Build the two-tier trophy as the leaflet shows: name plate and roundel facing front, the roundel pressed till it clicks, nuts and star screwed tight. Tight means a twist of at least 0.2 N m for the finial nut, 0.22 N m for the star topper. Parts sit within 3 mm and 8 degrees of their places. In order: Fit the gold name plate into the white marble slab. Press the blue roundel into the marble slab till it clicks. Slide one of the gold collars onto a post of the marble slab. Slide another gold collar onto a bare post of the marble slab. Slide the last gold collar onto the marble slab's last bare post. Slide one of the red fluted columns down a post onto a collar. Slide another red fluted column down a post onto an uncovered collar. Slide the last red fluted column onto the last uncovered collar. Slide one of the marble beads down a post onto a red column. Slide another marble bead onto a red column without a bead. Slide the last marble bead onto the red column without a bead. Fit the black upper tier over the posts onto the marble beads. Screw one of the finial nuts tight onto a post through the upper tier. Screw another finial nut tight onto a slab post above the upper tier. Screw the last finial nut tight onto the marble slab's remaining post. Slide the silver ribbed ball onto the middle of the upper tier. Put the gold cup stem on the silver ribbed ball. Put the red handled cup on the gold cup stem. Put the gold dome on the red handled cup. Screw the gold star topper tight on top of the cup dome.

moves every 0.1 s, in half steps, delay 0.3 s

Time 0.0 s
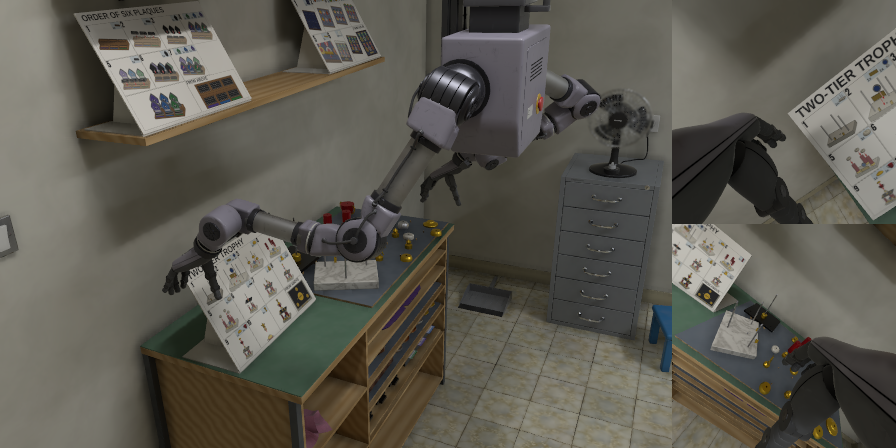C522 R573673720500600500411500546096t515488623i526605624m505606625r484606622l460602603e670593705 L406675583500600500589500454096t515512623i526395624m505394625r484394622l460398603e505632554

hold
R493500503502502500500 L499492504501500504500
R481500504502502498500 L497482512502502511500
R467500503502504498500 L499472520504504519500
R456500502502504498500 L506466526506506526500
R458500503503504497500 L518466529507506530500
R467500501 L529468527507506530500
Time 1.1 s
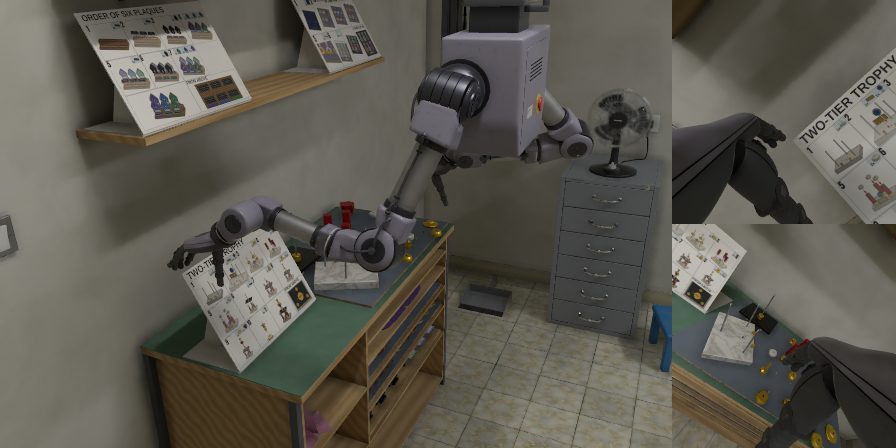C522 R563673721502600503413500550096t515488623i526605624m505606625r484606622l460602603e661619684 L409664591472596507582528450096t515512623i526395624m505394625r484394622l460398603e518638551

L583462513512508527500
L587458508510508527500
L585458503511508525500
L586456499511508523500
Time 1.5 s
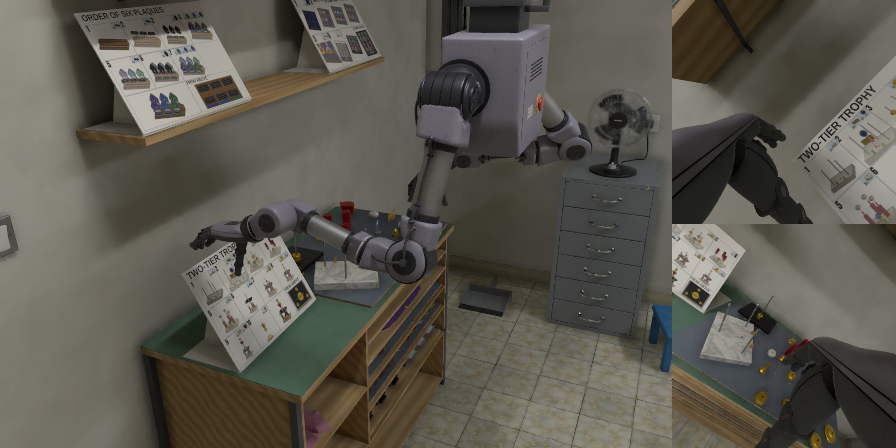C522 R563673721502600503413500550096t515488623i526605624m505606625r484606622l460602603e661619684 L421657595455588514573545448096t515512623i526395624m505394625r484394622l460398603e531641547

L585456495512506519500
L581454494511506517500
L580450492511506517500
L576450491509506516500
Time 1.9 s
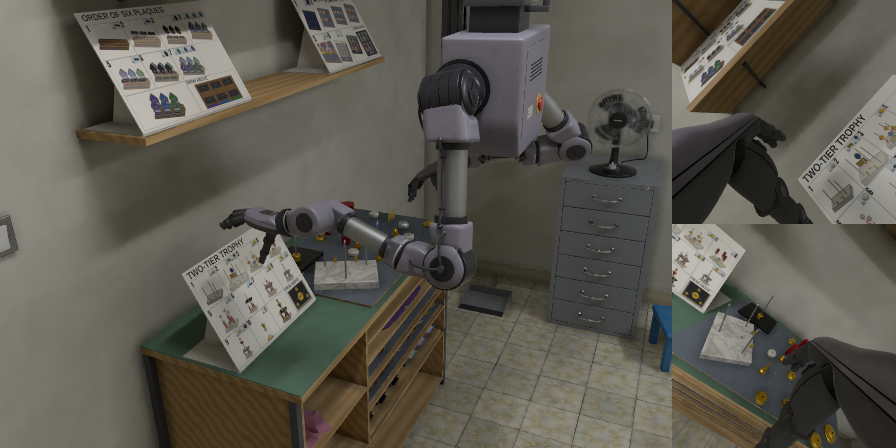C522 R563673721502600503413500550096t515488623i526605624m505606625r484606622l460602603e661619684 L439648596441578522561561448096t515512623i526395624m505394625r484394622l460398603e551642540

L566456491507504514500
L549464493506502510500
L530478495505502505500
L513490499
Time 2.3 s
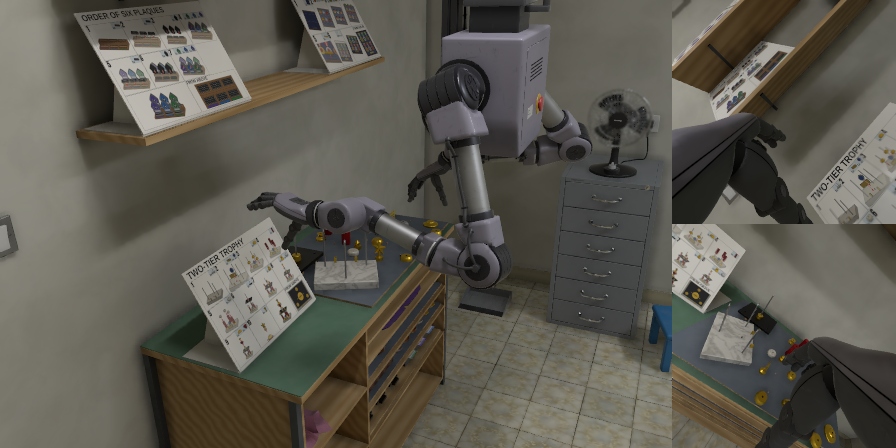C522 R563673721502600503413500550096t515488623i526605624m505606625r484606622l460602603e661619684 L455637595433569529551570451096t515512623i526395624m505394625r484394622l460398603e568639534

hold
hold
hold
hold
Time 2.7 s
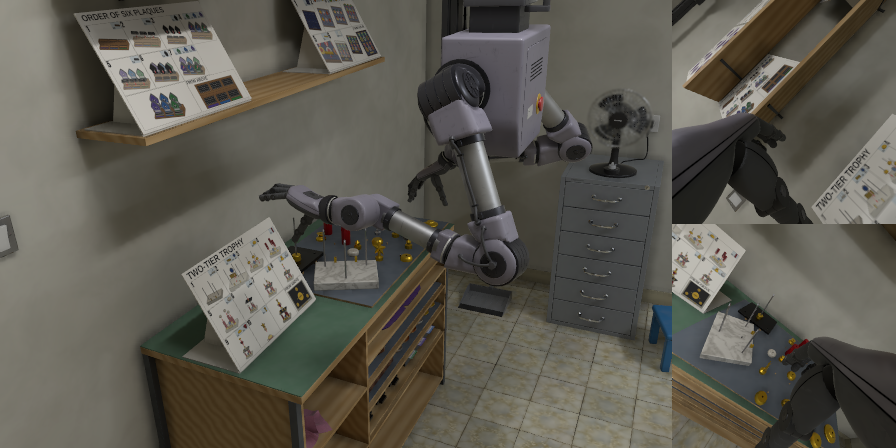C522 R563673721502600503413500550096t515488623i526605624m505606625r484606622l460602603e661619684 L460633594431565531548574452096t515512623i526395624m505394625r484394622l460398603e575636532

Rr501490501l500498501
Rr504458494l505476507
Rr505437467l511447495
Rr504448447l512439467
Rr501477457l507461453
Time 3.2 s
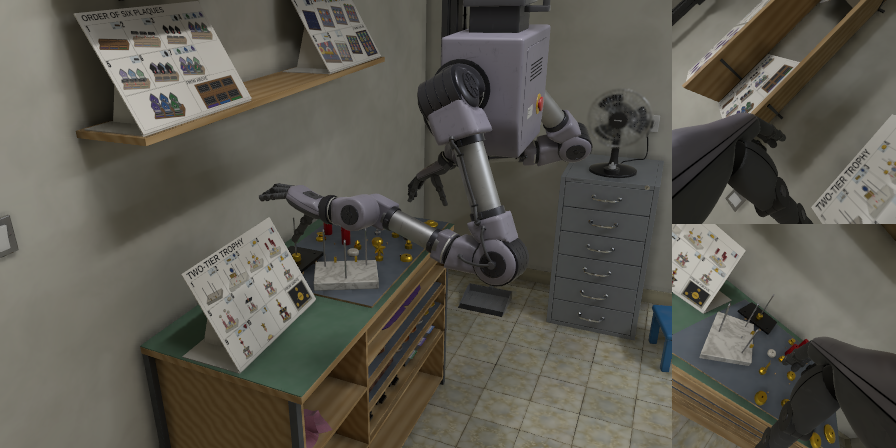C522 R563673721502600503413500550096t515488623i526605624m505606625r485591623l462596606e661619684 L460633594431565531548574452096t515512623i526395624m505394625r484394622l460398603e575636532

Rr500496478l502489465
Rr500499493l499502485
Rr500500495l500501494
B502497500
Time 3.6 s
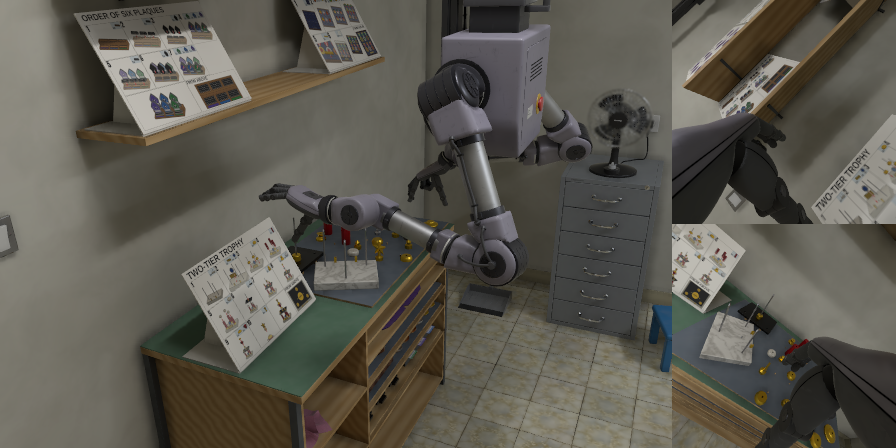C522 R563673721502600503413500550096t515488623i526605624m505606625r489540573l473536570e661619684 L460633594431565531548574452096t515512623i526395624m505394625r484394622l460398603e575636532

Rr500501498 B507489500
B514477500
L499500504 B522465500
B528456500
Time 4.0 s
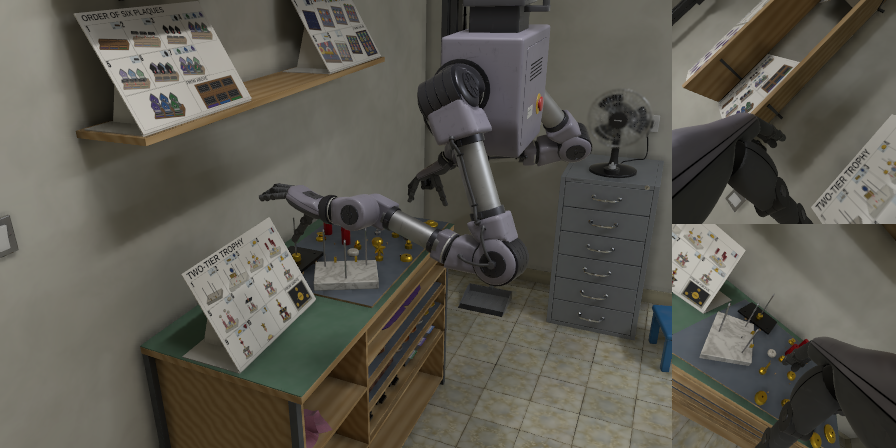C522 R563674723502600503413500550096t515488623i526605624m505606625r489540567l473538560e661619686 L460633595431565531548573452096t515512623i526395624m505394625r484394622l460398603e575636534

B532449500
B535446500
B535445500
B535446500
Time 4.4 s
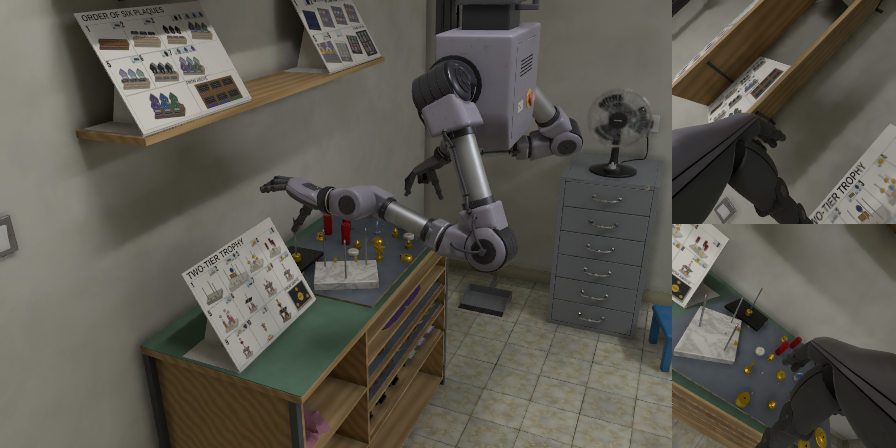C522 R561673740502600503413500550096t515488623i526605624m505606625r489540566l473537560e660619699 L458633612431565531548573452096t515512623i526395624m505394625r484394622l460398603e573636547

B532449500
R500500500 B528456500
B522465500
B516475500
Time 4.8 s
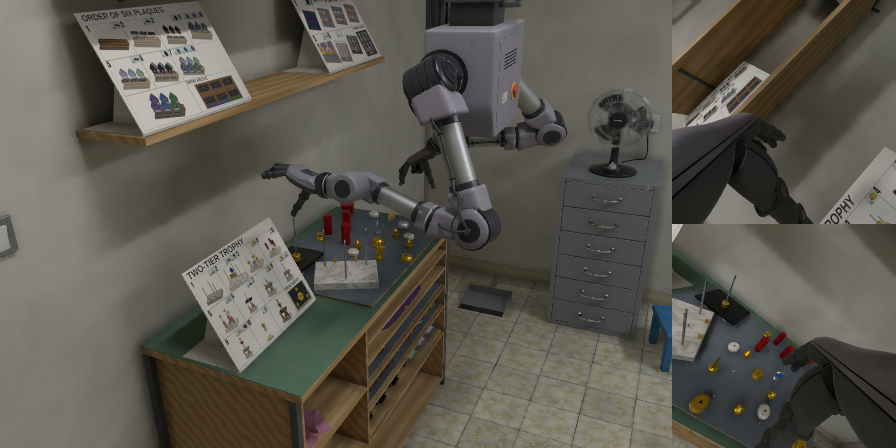C522 R559673767502600503413500550096t515488623i526605624m505606625r489540566l473537560e658619726 L456633640431565532548574452096t515512623i526395624m505394625r484394622l460398603e571636574

B508488500
hold
hold
hold
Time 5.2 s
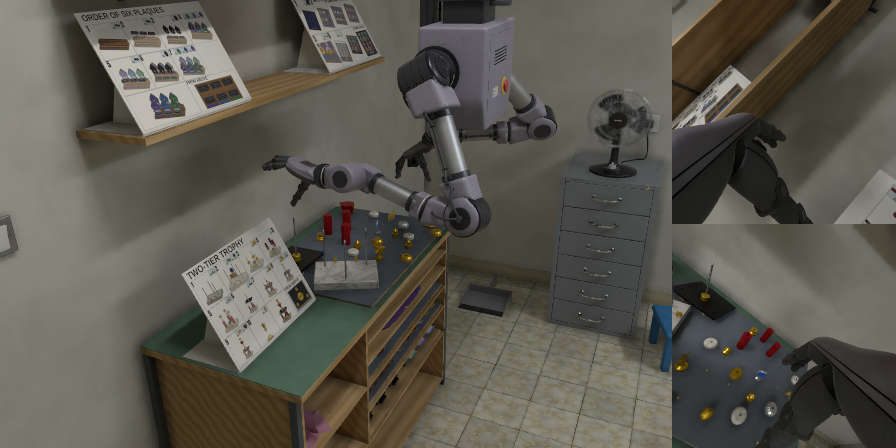C522 R558673784502600503413500550096t515488623i526605624m505606625r489540566l473537560e656619746 L455633656431565531548574452096t515512623i526395624m505394625r484394622l460398603e569636593

hold
hold
hold
R496512516t500502501i500498501m500498500
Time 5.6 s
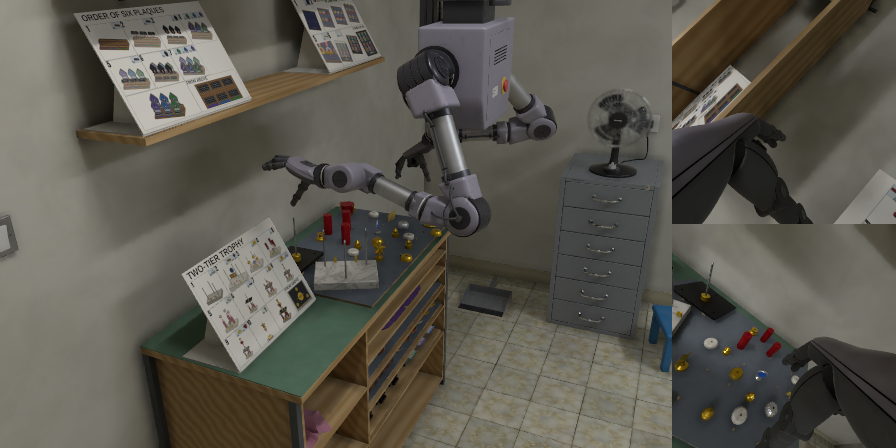C522 R558673782502600503413500550096t515488623i526605624m505606625r489540566l473537560e656619745 L455633655431565531548573452096t515512623i526395624m505394625r484394622l460398603e569636593

R492528535t500505501i499495501m500494500
R487544558502502498500t500508501i499492501m500491500
R483556574t500510501i499490500m500490500
R479566583502504498500t500511500i499490500m500490500
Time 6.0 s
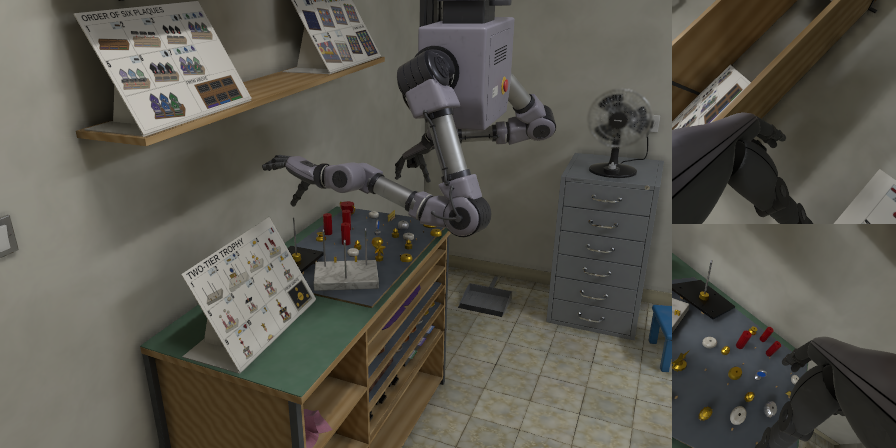C522 R557676786502600503413500550096t515490624i526603625m505604625r489540566l473537560e655620747 L455633655431565531548573452096t515512623i526395624m505394625r484394622l460398603e569636593

R479568590504504499500t500511500i499490500m500489500
R479568590504504499500t500511500i499490500m500489500
R479570592504504499500t500511500i499489500m500489500
R479570590t500511500i499489500m500489500
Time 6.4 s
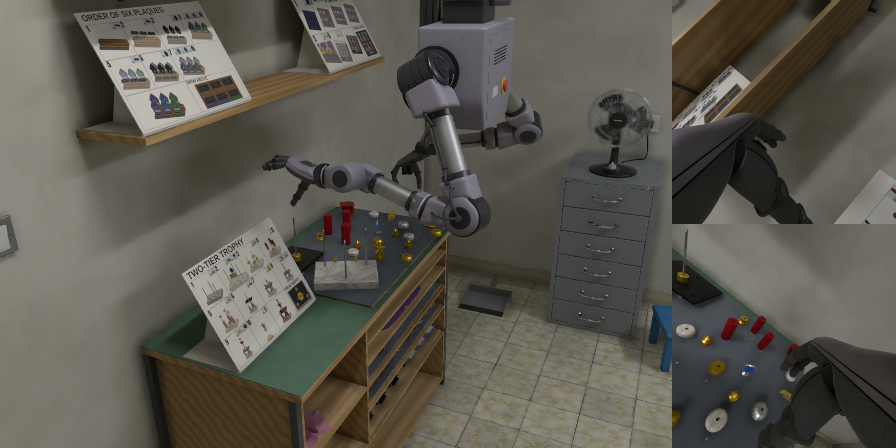C522 R554687800503600504414501552076t515501624i525592626m505593625r489540566l473537560e647624751 L455633655431565531548574452096t515512623i526395624m505394625r484394622l460398603e569636593

R480570588504504499500t500511500i499489500m500489500
R479568590t500510500i499489500m500489500
R477570589504504499500t500509500i499489500m500489500
R478568587t500509500i499494500m500495500
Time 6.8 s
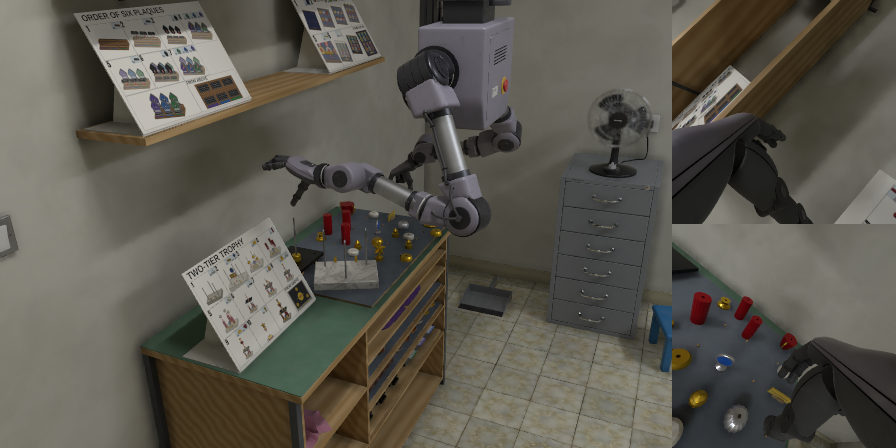C522 R549702819504600505415501553049t515515624i523578626m505579625r489540566l473537560e633631756 L455633655431565531548573452096t515512623i526395624m505394625r484394622l460398603e569636593

R483562576505502497500t500503500i500496500m500495500
R488550551t500504500
R495540523502502498500t500504499i500496499m500497499r500500499l500500499
R499526506t500501500i500499500m500499500r500500499l500500499
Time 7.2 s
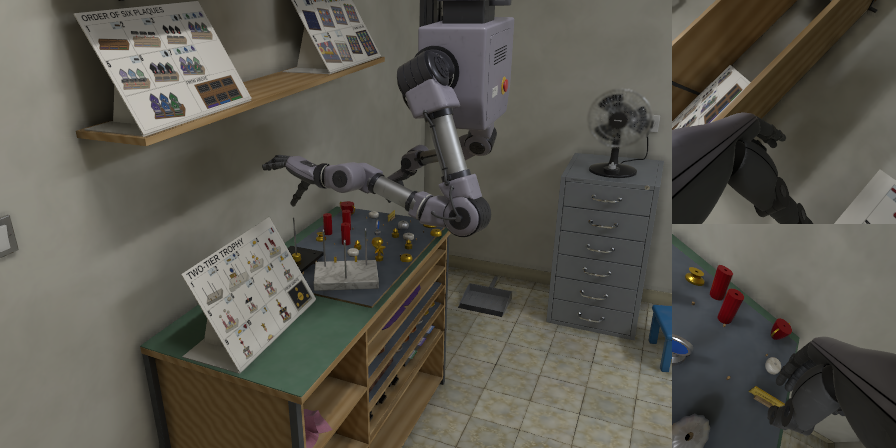C522 R545716837505600507417500555027t515526625i522567626m505568625r489540566l473537560e612635762 L455633655431565531548573452096t515512623i526395624m505394625r484394622l460398603e569636593

Rt500501500r500499500l500501500
Rr500500501l500500501
Ri500501500
R500502500
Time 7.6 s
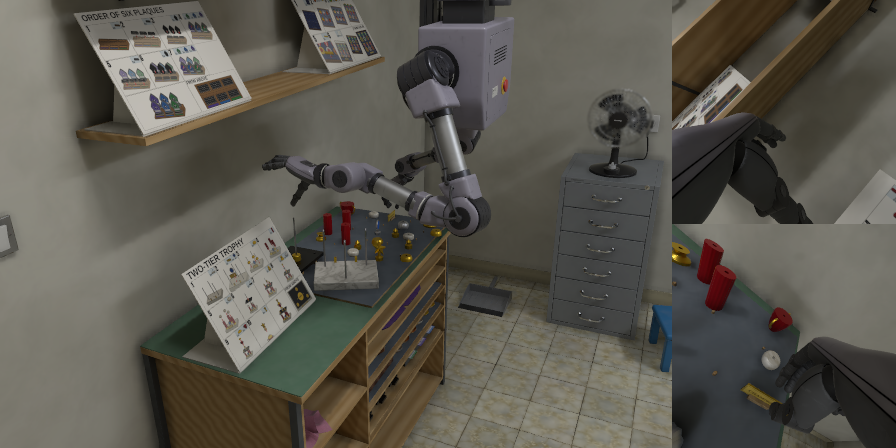C522 R544723842506599508417500556022t515528624i522565626m505565625r489540566l473538559e599635766 L455633655431565531548574452096t515512623i526395624m505394625r484394622l460398603e569636593

R498512502500496500500
R498524502500494500500
R498530502500494500500
R498532500
R498526500
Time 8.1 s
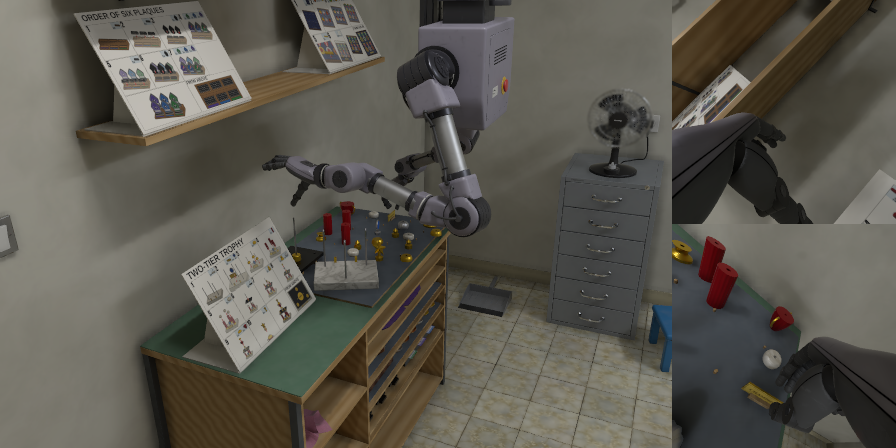C522 R543725842506599508416500554022t515529624i522566626m505565625r489540567l473538560e596634767 L455633655431565531548573452096t515512623i526395624m505394625r484394622l460398603e569636593

R498518500
R502510500
hold
R500500500
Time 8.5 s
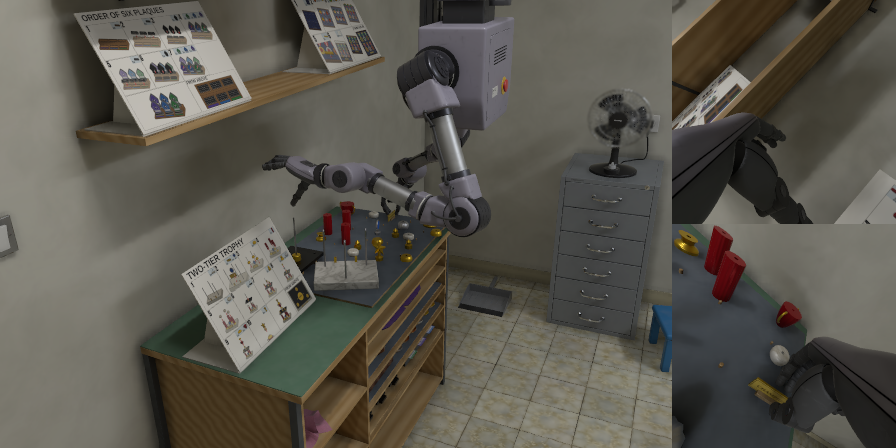C522 R543730842506599508415500553022t515529624i522566626m505565625r489540567l473537560e591633769 L454633655431565531548574452096t515512623i526395624m505394625r484394622l460398603e569636593

Rt500502500i500497500m500498500
Rt500505500i499494500m500495500
Rm500495500
Rt500505500i499494500m500495500
Rt500504500i499494500m500495500
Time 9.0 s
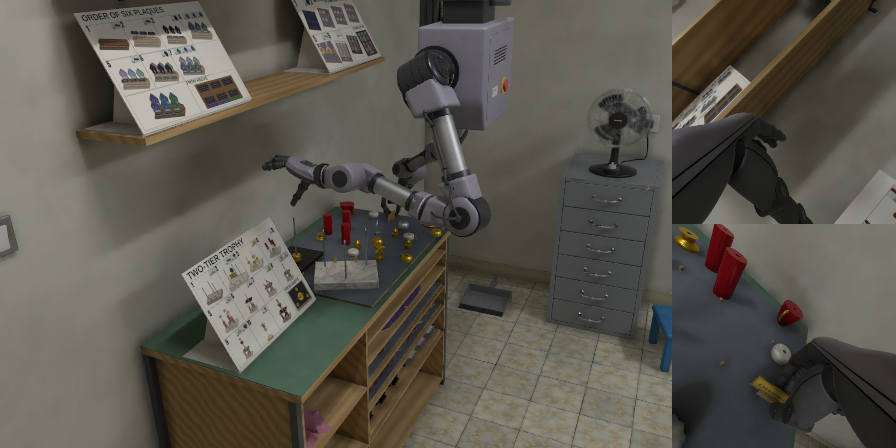C522 R543731842506599508415500553020t515529624i522564626m505564625r489540567l473538560e589632769 L455633655431565531548574452096t515512623i526395624m505394625r484394622l460398603e569636593

Rt500504500i499494500m500495500
Rt500504500i499493500m500494500
Rt500505500m500494500
R500498500t500505500i500497499m500499499
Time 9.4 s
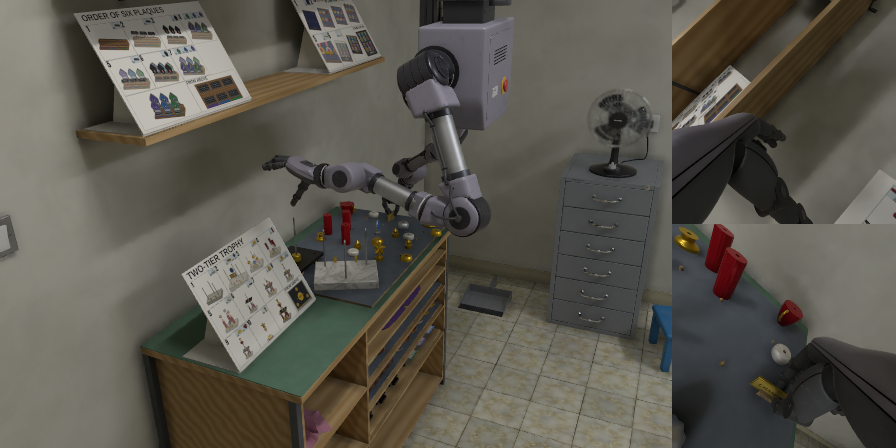C522 R543731842506599508415500553007t515535624i521557626m505558626r489540567l473537560e589632769 L455633655431565531548574452096t515512623i526395624m505394625r484394622l460398603e569636593

R502482498t500506498i499494498m500496498r500500499l500500499
R502464498500498500500t502519492i499488495m500490494r500500497l500500498
R499454494502490500500t504531484i499483492m500485492l500500497
R495454487502482500500t505535481i499483492m500485491r500500497
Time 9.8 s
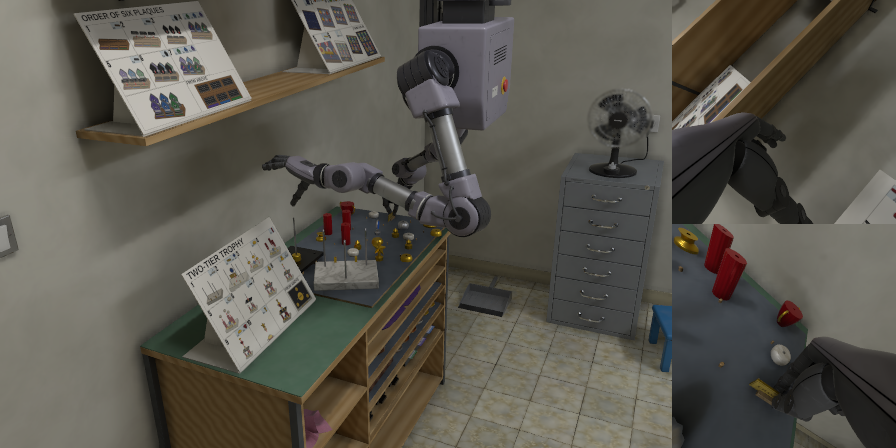C522 R543730842506599508415500553001t515538625i521552626m505554626r489540567l473537560e589632769 L454633655431565531548574452096t515512623i526395624m505394625r484394622l460398603e569636593

R491458475502472500500t506537481i499483492m500485492r500500497l500500497
R491462469502464500500t506536481r500500497
R489466469502460500500t506534482i498480490r500500497l500500498
R488466471502460500500i498479490m500484491r500500497l500500498
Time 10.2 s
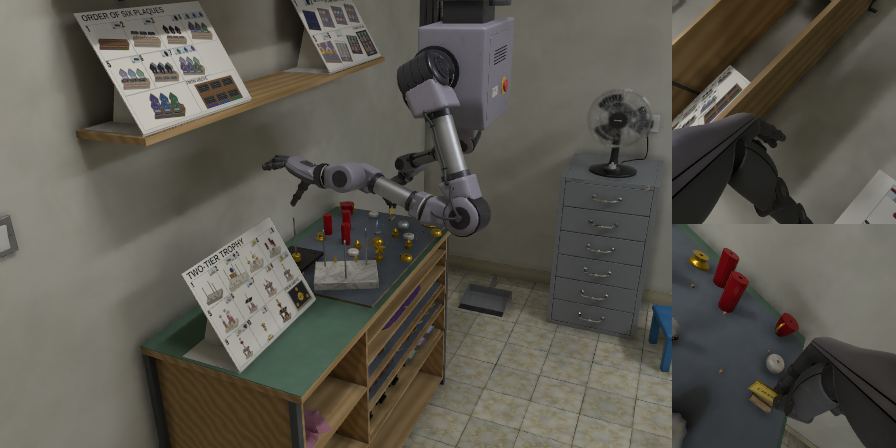C522 R542720839505599511409500542000t514540624i521551626m505552625r489540563l473538557e603634766 L455633655431565532548573452096t515512623i526395624m505394625r484394622l460398603e569636593

R489466469502460500500
R491466469502460500500r500501497l500501498
R491468469502460500500
R490468471502462500500
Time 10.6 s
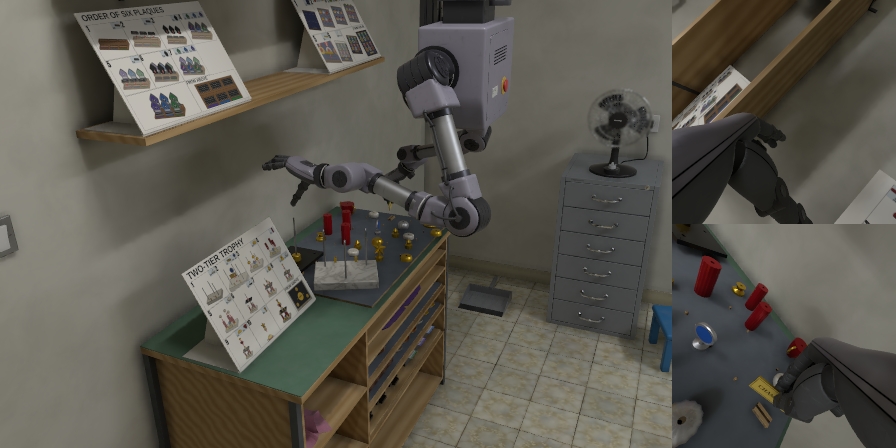C522 R540714834502599514402500519000t515540624i521551626m505552625r489540559l473538554e609633767 L454633655431565531548574452096t515512623i526395624m505394625r484394622l460398603e569636593

R490470473502466502500r500501499l500501498
R491474477502470502500
R495484485500480500500
hold
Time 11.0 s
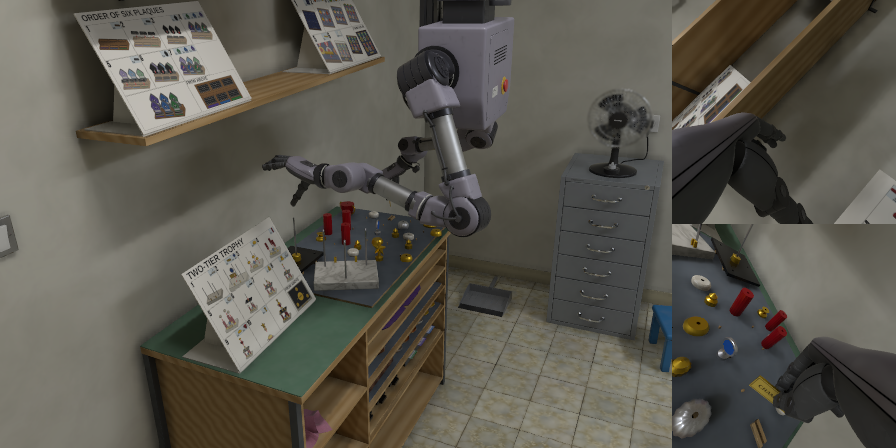C522 R538706827497599516401499489000t515540624i521552626m505552625r488541557l473539552e615631769 L455633655431565531548573452096t515512623i526395624m505394625r484394622l460398603e569636593

hold
hold
hold
B498500505
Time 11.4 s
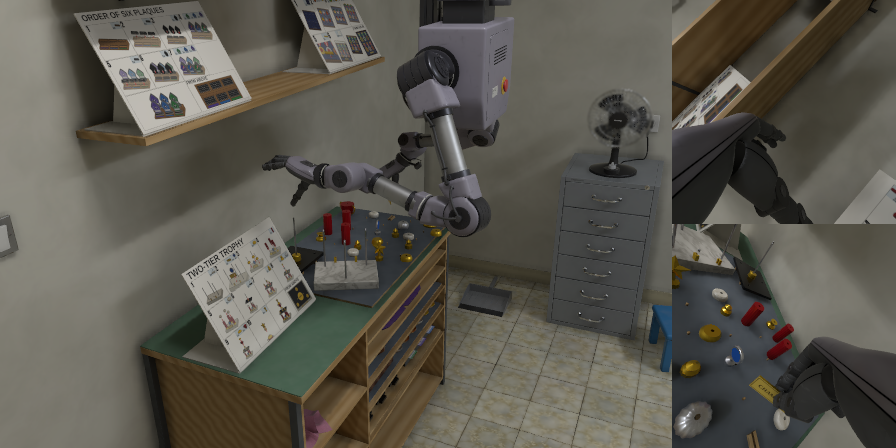C522 R537704825496599516402499480000t515540624i521552626m505552625r488542556l472539551e616630770 L455633655431565531548573452096t515512623i526395624m505394625r484394622l460398603e569636593

B494498513
B489496524
B485494533
B481492542
B477490551
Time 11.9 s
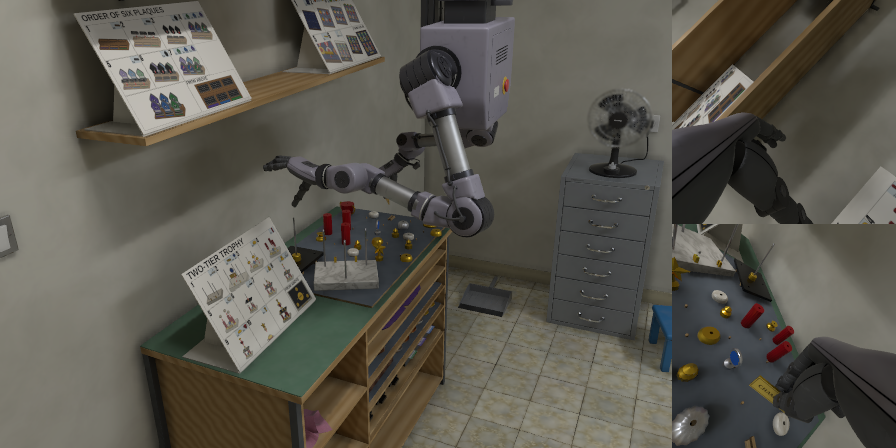C522 R534704823495599516403499477000t515540624i521552626m505552625r488542556l472539551e615630771 L457633651430565529550574454096t515512623i526395624m505394625r484394622l460398603e574636592

B474488559
B471487566
B469486571
B466485578
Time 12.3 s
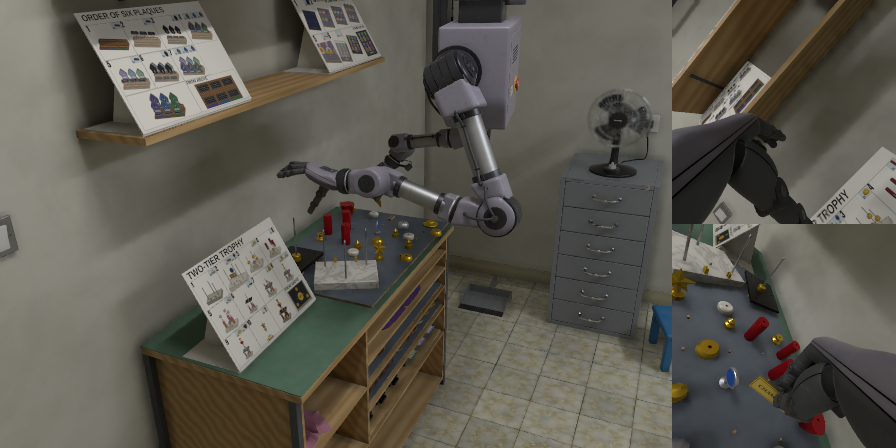C522 R523705814493599515407499464000t515540624i521552626m505552625r488542556l472539551e610630774 L471633633427565519556573461096t515512623i526395624m505394625r484394622l460398603e595636591

B465484580
B463483585
B463483584
B462482587
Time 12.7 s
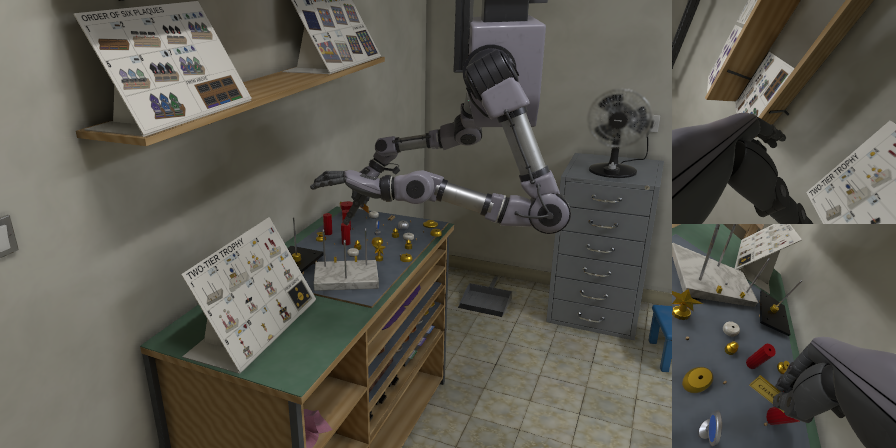C522 R510705800491599514415499447000t515540624i521552626m505552625r488542556l472539551e604630777 L493633613425565505562574472096t515512623i526395624m505394625r484394622l460398603e618636594

B463482585
B463483584
B465484580
B467485575
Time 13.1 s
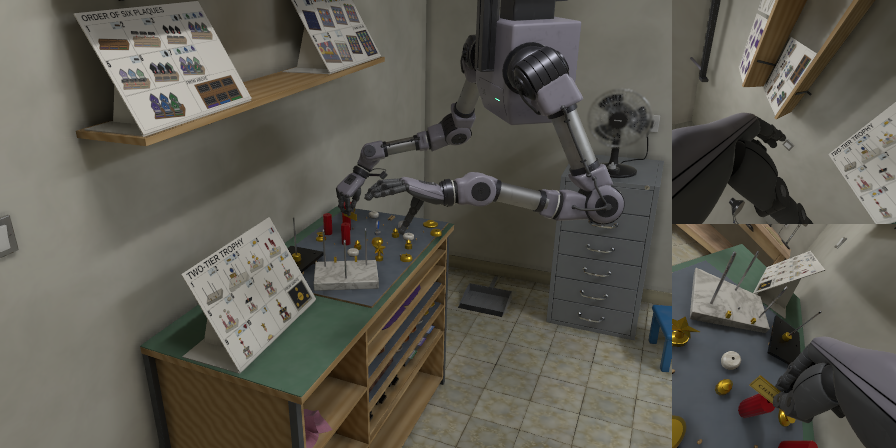C522 R496705777487599511433499426000t515540624i521552626m505552625r488542556l472539551e592630779 L531633591426565485567573490096t515512623i526395624m505394625r484394622l460398603e660636609

B470486571
B473488563
B476489556
Rt507534482i498478490m500485492r500501499l500501500 B479491547
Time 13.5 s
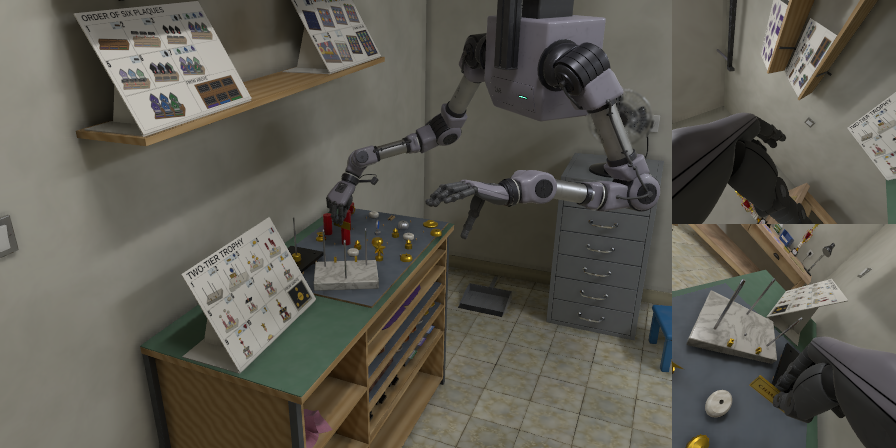C522 R491705758486599508449499414000t515540624i521552626m505552625r488542556l472539551e585630779 L561633583430565470568574503096t515512623i526395624m505394625r484394622l460398603e681636623

B483493538
B486495530
B491497520
B495498510
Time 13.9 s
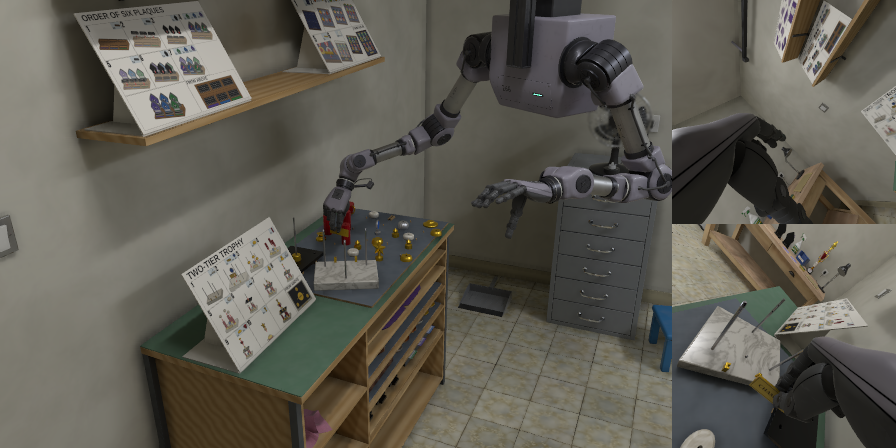C522 R489705743485599506462499407000t515540624i521551626m505551625r488543556l472540551e578630778 L585633580436565460566574514096t515512623i526395624m505394625r484394622l460398603e699636640

hold
hold
hold
hold
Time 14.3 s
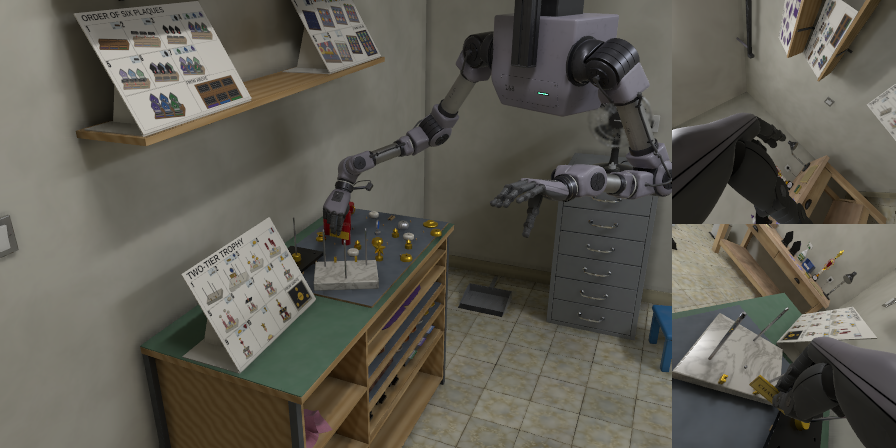C522 R489705737484599505467499406000t516540624i521551626m505551625r488543555l472540551e576630777 L593633580438565457566574517096t515512623i526395624m505394625r484394622l460398603e705636647

hold
R506512493498490500500
R509522486494478501500
R513530478492470500500
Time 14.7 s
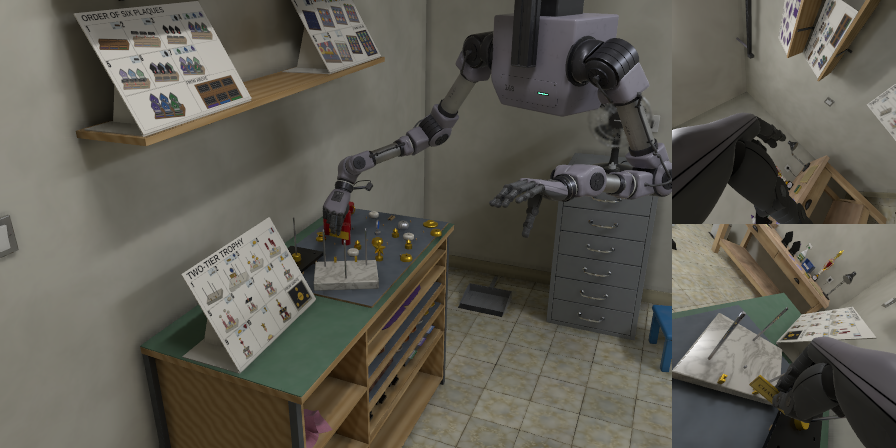C522 R489704738484599505467499406000t516540624i521551626m505551625r488543555l472540551e576630778 L592633580438565457566574517096t515512623i526395624m505394625r484394622l460398603e704636647

R513530478492468500500
R516534477492466498500
R515534479494468501500
R510530484494478501500
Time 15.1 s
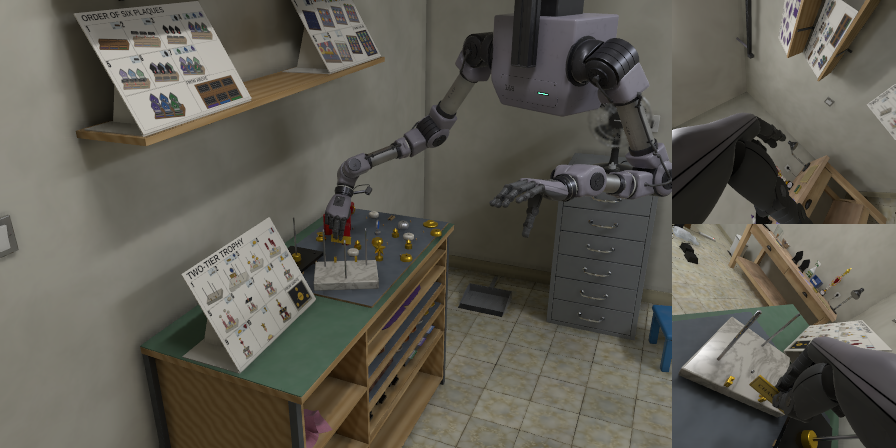C522 R491709734484599498482495402000t516540624i521551626m505551625r488543555l472540551e573630775 L592633580438565457566574517096t515512623i526395624m505394625r484394622l460398603e704636647

R506526491496486499500
R500516498
hold
hold
